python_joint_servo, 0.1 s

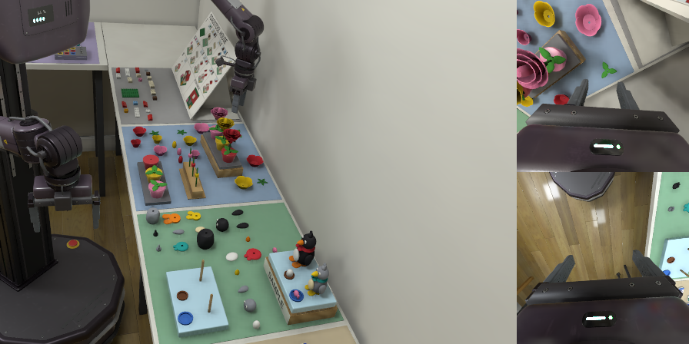R joints -10 1 -1 117 5 -107 42, 390 -223 174, 0 0 -100, 71 71 0, 110. L joints 76 84 -113 77 -53 7 97, 343 587 124, 0 -1 -100, -20 98 -1, 53. Torso joints 877. Base. Camera 1048 -773 975, -32 74 -59, 85 49 16
right.servo_j([-0.175, 0.025, -0.026, 2.044, 0.079, -1.870, 0.740])
right.gripper.move(0.110)
left.servo_j([1.328, 1.466, -1.977, 1.341, -0.932, 0.122, 1.687])
left.gripper.move(0.053)
torso.move(0.877)
base.move(0.000, 0.000, 0.000)

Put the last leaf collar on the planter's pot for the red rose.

right.servo_j([-0.177, 0.025, -0.025, 2.043, 0.079, -1.867, 0.739])
left.servo_j([1.268, 1.345, -2.094, 1.183, -0.767, 0.217, 1.743])
torso.move(0.878)
